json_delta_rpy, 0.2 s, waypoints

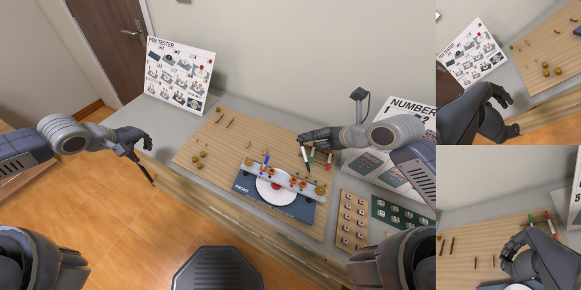R 479 -292 155, 26 73 -63, 59 -64 -50, 5, tips 16 36 124, 24 57 125, 7 57 125, -10 42 56, -22 42 51. L 438 261 128, 0 0 -100, -93 38 0, 38, tips 15 -20 125, 24 -74 125, 6 -73 125, -10 -40 66, -21 -39 59. Base. Head 0 52. Camera 107 0 592, 62 0 -79, 0 -100 0

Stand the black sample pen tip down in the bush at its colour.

{"right": {"position": {"x": -14.4, "y": 15.0, "z": 14.9}, "rotation": {"roll": 7.7, "pitch": -9.2, "yaw": 10.9}, "grip": 0.00, "thumb": {"thumb_x": 1.5, "thumb_y": 12.9, "thumb_z": -4.1}, "index": {"index_x": -1.2, "index_y": -5.4, "index_z": -1.9}, "middle": {"middle_x": -1.0, "middle_y": -6.1, "middle_z": -2.6}, "ring": {"ring_x": -0.2, "ring_y": 0.2, "ring_z": -0.3}, "little": {"little_x": 0.4, "little_y": 0.0, "little_z": 0.1}}, "left": {"position": {"x": 0.2, "y": 0.1, "z": -0.2}, "thumb": {"thumb_x": -0.1, "thumb_y": 0.0, "thumb_z": 0.0}, "middle": {"middle_x": -0.3, "middle_y": -0.1, "middle_z": 0.0}, "ring": {"ring_x": 0.0, "ring_y": 0.0, "ring_z": -0.1}, "little": {"little_x": 0.3, "little_y": 0.0, "little_z": 0.0}}}
